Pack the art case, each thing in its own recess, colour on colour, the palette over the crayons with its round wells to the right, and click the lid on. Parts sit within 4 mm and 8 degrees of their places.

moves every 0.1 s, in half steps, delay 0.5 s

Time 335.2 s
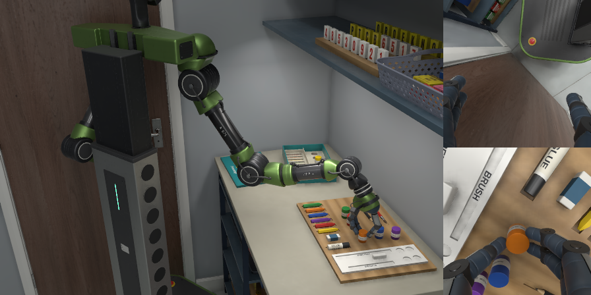C524 R610738592500600500426500568024t500478646i512519647m488519647e518696635 L394772732513598516438521425126t500575645i512426647m488426647e347685673

R494412573
R492422617500498500500
R488442651499496501500
R486466673499494501500
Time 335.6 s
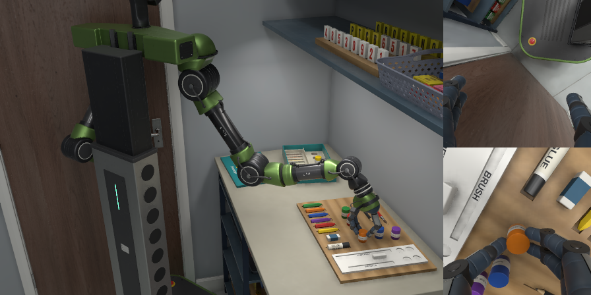C524 R610738592500600500426500568021t500480645i512518647m488518646e518696635 L394772732513598516438521425126t500575645i512426647m488426647e347685673

R484484685500494500500
R484492688500494500500
R484498688501492501500
R486498689501492501500
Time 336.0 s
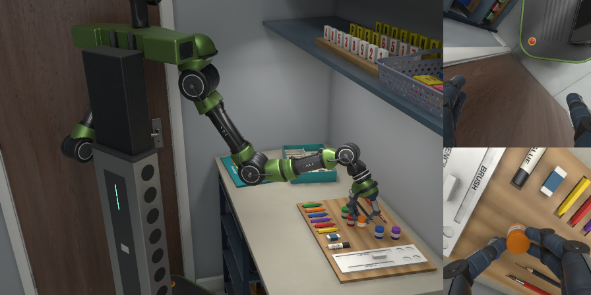C524 R610727600500600500426500568021t500480645i512518647m488518646e518696638 L394772732513598516438521425126t500575645i512426647m488426647e347685673

R486498689501492501500
R486498689500492500500
R486498689501490499500
R486498689501490499500
